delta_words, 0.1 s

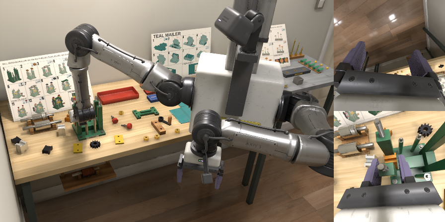R -352 932 1363, -36 60 72, 89 0 45, 38. L 136 684 727, 0 100 0, -98 0 17, 94. Base. Camera 1043, 4 54 84, 100 -7 0

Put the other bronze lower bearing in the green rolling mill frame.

R right 13 up 22 near 26 open 1 L right 0 B500500500
